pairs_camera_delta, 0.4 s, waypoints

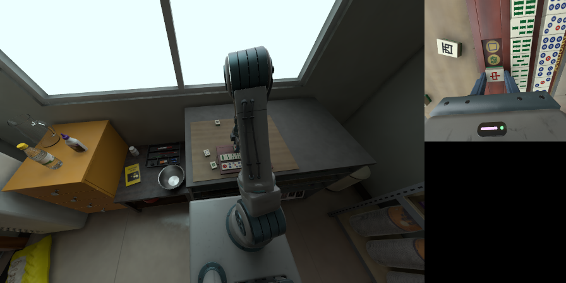R 144 31 845, -1 61 79, 13 79 -61, 39. Base. Camera 736, 0 -61 -79

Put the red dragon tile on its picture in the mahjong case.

position x=-2 y=+5 z=+6 rotation rx=+0.0 ry=+0.0 rz=+0.1 grip=-10 | base forward=+0 left=+0 turn_left=+0.0
